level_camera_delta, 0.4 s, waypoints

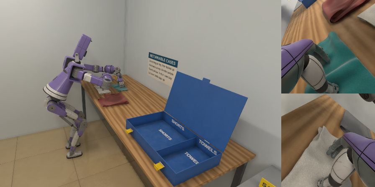R -428 770 2042, 0 100 1, -46 -1 89, 63, tips 15 7 124, 21 85 125, 4 85 125, -13 83 122. L -225 770 2153, 1 100 -1, -49 1 87, 59, tips 15 -8 124, 21 -83 125, 4 -83 125, -12 -84 121. Base. Camera 789, 2 37 93, 100 -6 0

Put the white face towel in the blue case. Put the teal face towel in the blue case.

R500504500499500500467t502529496i500485499m500493500r500496500 L500505501500500501475t501479498i500511499m500505499r500507500 B500500500
